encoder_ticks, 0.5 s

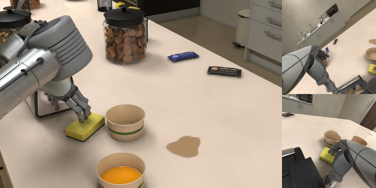R joints 113 10 -88 84 -100 100 -25, 527 155 50, 25 16 -96, 56 -83 1, 86, tips 10 0 133, 25 102 135, 6 102 135, -12 102 131. L joints 98 82 -49 114 93 -97 56, 570 309 357, 0 0 -100, -100 0 0, 104, tips 9 10 133, 25 -112 135, 7 -113 135, -11 -113 131. Torso joints 624. Camera 259 -770 614, 42 77 -48, 87 -48 -2
3329,2160,1052,3002,906,3185,1767,86,10,0,133,25,102,135,6,102,135,-12,102,131,3160,2982,1487,3344,3108,946,2686,104,9,10,133,25,-112,135,7,-113,135,-11,-113,131,624

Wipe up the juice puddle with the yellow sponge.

3302,2250,1029,3112,889,3168,1792,86,10,0,133,25,102,135,6,103,135,-11,102,132,3159,2984,1488,3344,3109,948,2684,104,9,10,133,25,-112,135,7,-113,135,-11,-113,131,624
